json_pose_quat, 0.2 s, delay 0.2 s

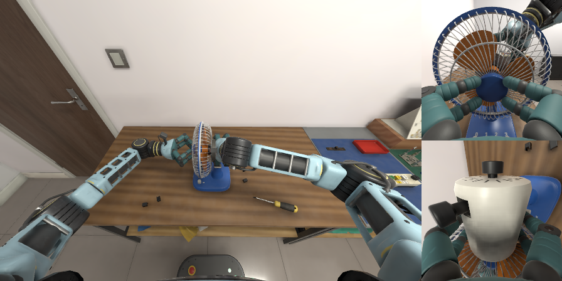R 499 -38 235, 65 13 -75, -76 1 -65, 81, tips 19 -47 131, 19 51 131, -19 50 132, -19 -47 132. L 504 64 229, -3 -100 0, -100 3 0, 29, tips 19 23 109, 19 -22 108, -19 -23 109, -19 23 109. Base. Head 0 47. Camera 134 -2 681, 68 0 -73, 0 -100 0
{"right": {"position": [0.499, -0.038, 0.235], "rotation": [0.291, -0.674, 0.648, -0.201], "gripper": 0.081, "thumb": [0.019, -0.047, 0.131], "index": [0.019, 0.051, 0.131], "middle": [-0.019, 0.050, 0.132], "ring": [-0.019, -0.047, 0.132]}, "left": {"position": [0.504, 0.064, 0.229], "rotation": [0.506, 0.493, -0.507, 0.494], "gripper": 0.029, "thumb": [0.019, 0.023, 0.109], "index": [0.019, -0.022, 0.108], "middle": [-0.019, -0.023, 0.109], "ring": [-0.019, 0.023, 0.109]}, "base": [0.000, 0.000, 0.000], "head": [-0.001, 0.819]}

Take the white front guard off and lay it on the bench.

{"right": {"position": [0.498, -0.036, 0.233], "rotation": [0.293, -0.674, 0.647, -0.201], "gripper": 0.066, "thumb": [0.019, -0.007, 0.123], "index": [0.019, -0.014, 0.110], "middle": [-0.019, -0.013, 0.112], "ring": [-0.019, 0.014, 0.111]}, "left": {"position": [0.504, 0.070, 0.228], "gripper": 0.014, "thumb": [0.019, 0.016, 0.105], "index": [0.019, -0.013, 0.104], "middle": [-0.019, -0.013, 0.104], "ring": [-0.019, 0.013, 0.104]}}
